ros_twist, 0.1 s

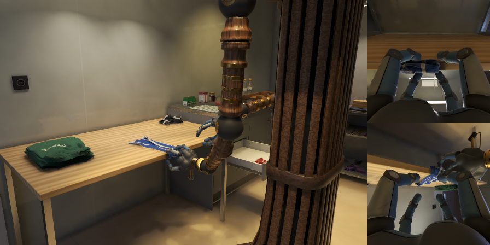R 533 -131 880, 67 42 -61, -1 83 56, 70, tips 0 -44 179, 45 0 179, 0 45 179, -45 0 179. L 631 33 781, 100 0 -4, -3 70 -71, 64, tips 0 42 178, 40 0 178, -1 -41 178, -41 0 178. Base. Camera -447 1040 1319, 68 -70 -22, -72 -70 0

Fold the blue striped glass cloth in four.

right_twist: {linear: {x: 0.000, y: 0.000, z: 0.000}, angular: {x: 0.00, y: 0.00, z: 0.00}}
right_gripper: {position: 0.070}
right_thumb: {thumb_x: 0.000, thumb_y: 0.000, thumb_z: 0.000}
right_index: {index_x: 0.000, index_y: 0.000, index_z: 0.000}
right_middle: {middle_x: 0.000, middle_y: 0.000, middle_z: 0.000}
right_ring: {ring_x: 0.000, ring_y: 0.000, ring_z: 0.000}
left_twist: {linear: {x: -0.028, y: -0.004, z: -0.001}, angular: {x: 0.00, y: 0.00, z: 0.00}}
left_gripper: {position: 0.069}
left_thumb: {thumb_x: 0.000, thumb_y: 0.000, thumb_z: 0.000}
left_index: {index_x: 0.000, index_y: 0.000, index_z: 0.000}
left_middle: {middle_x: 0.008, middle_y: -0.009, middle_z: -0.002}
left_ring: {ring_x: -0.009, ring_y: -0.001, ring_z: -0.007}
cmd_vel: {linear: {x: 0.000, y: 0.000}, angular: {z: 0.00}}
